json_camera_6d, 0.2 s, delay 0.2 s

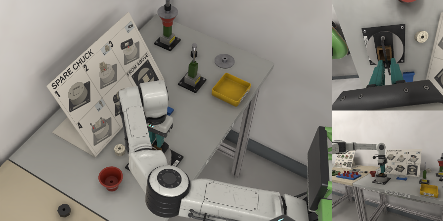R -31 95 1508, 1 62 78, -89 -35 29, 19. Base. Camera 1320, 0 -64 -77
{"arm": {"position": [-0.031, 0.095, 1.508], "rotation": [-0.458, 0.698, -0.551, -0.889, -0.355, 0.290], "gripper": 0.019}, "base": [0.000, 0.000, 0.000]}

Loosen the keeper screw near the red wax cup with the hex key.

{"arm": {"position": [-0.031, 0.095, 1.508], "rotation": [-0.458, 0.698, -0.551, -0.889, -0.355, 0.290], "gripper": 0.000}, "base": [0.000, 0.000, 0.000]}
